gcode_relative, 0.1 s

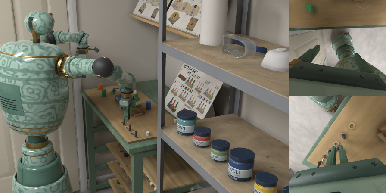R 214 -479 68, 1 2 -100, 95 30 2, 11. L 326 -94 231, 0 0 -100, -76 -64 0, 110. Base. Camera -1301 -1531 873, 80 49 -35, 53 -85 0

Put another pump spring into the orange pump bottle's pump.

T1 G91 G1 X13.0 Y8.9 Z14.4 A-0.3 B0.3 C0.0 S6.8
